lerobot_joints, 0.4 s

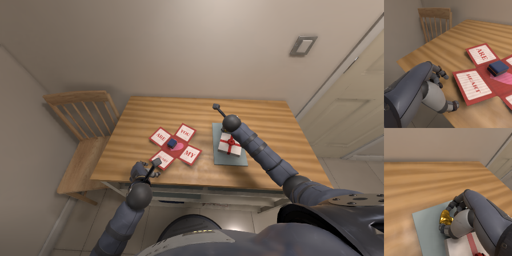R joints 17 29 -26 100 -3 -85 93, 565 -299 24, 27 15 -95, 49 -87 0, 21, tips 15 21 124, 15 70 126, 7 44 69, -10 40 61, -21 40 55. L joints -12 17 -36 127 -29 -78 93, 401 112 28, 34 -34 -87, -71 -70 0, 40, tips 15 -9 125, 15 -84 126, 6 -44 75, -10 -40 66, -21 -39 60. Torso joints 731. Base. Head -12 52. Camera 124 -15 636, 61 -12 -78, -20 -98 0
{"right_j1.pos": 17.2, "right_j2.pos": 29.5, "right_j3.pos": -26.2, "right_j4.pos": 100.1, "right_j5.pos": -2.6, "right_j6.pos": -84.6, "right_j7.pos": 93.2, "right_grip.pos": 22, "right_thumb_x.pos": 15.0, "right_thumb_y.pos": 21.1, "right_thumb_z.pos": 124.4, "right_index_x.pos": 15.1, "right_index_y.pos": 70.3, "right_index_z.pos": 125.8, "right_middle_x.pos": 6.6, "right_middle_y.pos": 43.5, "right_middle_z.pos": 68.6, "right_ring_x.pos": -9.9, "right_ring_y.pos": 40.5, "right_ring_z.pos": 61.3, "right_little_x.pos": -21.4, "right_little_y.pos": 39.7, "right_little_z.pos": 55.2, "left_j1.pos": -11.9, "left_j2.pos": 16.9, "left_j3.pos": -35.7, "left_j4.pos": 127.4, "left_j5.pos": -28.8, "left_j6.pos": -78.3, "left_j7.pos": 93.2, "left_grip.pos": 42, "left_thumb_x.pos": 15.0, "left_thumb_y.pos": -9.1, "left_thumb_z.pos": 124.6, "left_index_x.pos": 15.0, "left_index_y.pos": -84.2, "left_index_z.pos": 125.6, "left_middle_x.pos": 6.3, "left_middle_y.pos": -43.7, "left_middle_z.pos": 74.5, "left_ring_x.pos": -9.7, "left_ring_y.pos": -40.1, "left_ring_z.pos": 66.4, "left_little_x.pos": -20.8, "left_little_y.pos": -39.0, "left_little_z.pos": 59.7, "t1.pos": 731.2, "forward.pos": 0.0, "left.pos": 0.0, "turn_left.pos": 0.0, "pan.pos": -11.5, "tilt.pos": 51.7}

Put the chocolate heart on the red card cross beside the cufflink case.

{"right_j1.pos": 18.7, "right_j2.pos": 30.5, "right_j3.pos": -26.4, "right_j4.pos": 102.9, "right_j5.pos": -0.9, "right_j6.pos": -88.0, "right_j7.pos": 92.8, "right_grip.pos": 6, "right_thumb_x.pos": 15.7, "right_thumb_y.pos": 27.8, "right_thumb_z.pos": 123.6, "right_index_x.pos": 15.6, "right_index_y.pos": 64.7, "right_index_z.pos": 124.4, "right_middle_x.pos": 6.6, "right_middle_y.pos": 44.5, "right_middle_z.pos": 66.2, "right_ring_x.pos": -9.9, "right_ring_y.pos": 41.0, "right_ring_z.pos": 59.2, "right_little_x.pos": -21.4, "right_little_y.pos": 40.9, "right_little_z.pos": 54.0, "left_j1.pos": -11.9, "left_j2.pos": 16.9, "left_j3.pos": -35.7, "left_j4.pos": 127.3, "left_j5.pos": -28.9, "left_j6.pos": -78.1, "left_j7.pos": 93.3, "left_grip.pos": 42, "left_thumb_x.pos": 15.1, "left_thumb_y.pos": -8.8, "left_thumb_z.pos": 124.6, "left_index_x.pos": 15.1, "left_index_y.pos": -84.4, "left_index_z.pos": 125.6, "left_middle_x.pos": 6.3, "left_middle_y.pos": -43.7, "left_middle_z.pos": 74.6, "left_ring_x.pos": -9.8, "left_ring_y.pos": -40.1, "left_ring_z.pos": 66.5, "left_little_x.pos": -20.4, "left_little_y.pos": -38.9, "left_little_z.pos": 59.6, "t1.pos": 731.8, "forward.pos": 0.0, "left.pos": 0.0, "turn_left.pos": 0.0, "pan.pos": -11.5, "tilt.pos": 51.7}
